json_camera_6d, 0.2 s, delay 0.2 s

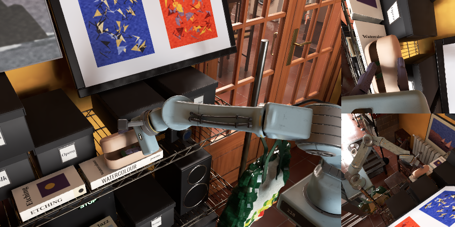R -133 55 881, -80 29 53, -35 -94 0, 49. Base. Camera 673, 0 -83 -56
{"arm": {"position": [-0.133, 0.055, 0.881], "rotation": [-0.494, 0.187, -0.849, -0.349, -0.937, -0.003], "gripper": 0.049}, "base": [0.000, 0.000, 0.000]}

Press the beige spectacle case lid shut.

{"arm": {"position": [-0.125, 0.068, 0.876], "rotation": [-0.536, 0.089, -0.840, -0.428, -0.886, 0.179], "gripper": 0.049}, "base": [0.000, 0.000, 0.000]}
